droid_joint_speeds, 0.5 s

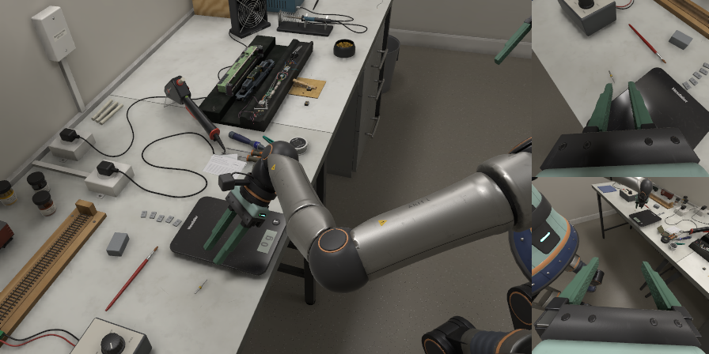R joints 47 37 -26 113 -71 88 -37, 364 -63 264, -16 84 -52, 98 18 -1, 80. L joints 24 73 -35 92 32 -95 -66, 369 630 58, -6 69 -72, 98 16 7, 29. Torso joints 286. Camera -225 730 796, 69 -26 -68, -41 -91 -7

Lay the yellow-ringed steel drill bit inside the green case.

[0.00, 0.00, 0.00, 0.00, 0.00, 0.00, 0.00, 0.00, 0.08, -0.08, -0.05, -0.25, -0.09, -0.10, -0.09, 0.64, 0.000]
